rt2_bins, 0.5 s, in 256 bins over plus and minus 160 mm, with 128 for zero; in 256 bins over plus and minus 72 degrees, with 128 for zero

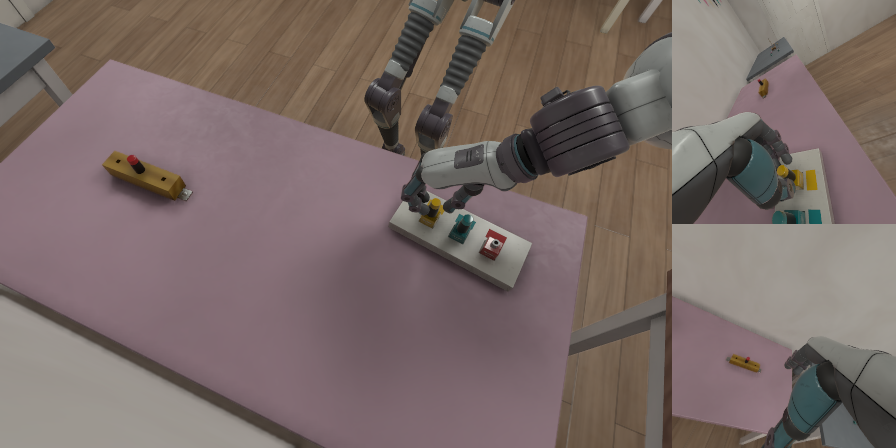R 624 -309 409, 0 0 -100, 100 0 0, 119, tips 21 -14 152, 30 130 154, 6 130 155. L 641 322 80, 0 1 -100, -45 89 1, 23, tips 22 -36 153, 34 -80 154, 8 -79 154. Camera 1023 396 648, -37 -29 -88, -60 80 -1

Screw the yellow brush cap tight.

0 128 128 128 128 128 128 0 128 128 128 128 128 128 128 128 128 128 127 129 127 128 184 205 128 128 128 128 128 128 129 127 128
